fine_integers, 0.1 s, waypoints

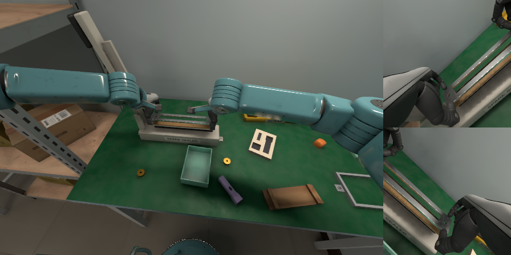R 549 -54 108, 0 0 -100, 100 -5 0, 22, tips 16 21 107, 17 71 108, 6 45 63. L 562 171 108, 0 0 -100, -100 6 0, 22, tips 17 -21 107, 17 -71 109, 6 -45 63. Base. Camera 157 4 514, 66 3 -75, 5 -100 0
54887,-5374,10824,22800,21607,-9,2195,1641,2122,10689,1671,7111,10824,630,4523,6342,56195,17069,10807,21540,-22844,19,2159,1686,-2109,10724,1739,-7076,10862,646,-4461,6321,0,0,0

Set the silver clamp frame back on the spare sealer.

54889,-5374,10624,22902,21489,-80,659,1737,3227,10289,1868,5920,10327,629,4525,6332,56194,17070,10607,21673,-22701,-15,641,1773,-3217,10385,1905,-5909,10410,641,-4464,6394,29,27,-6
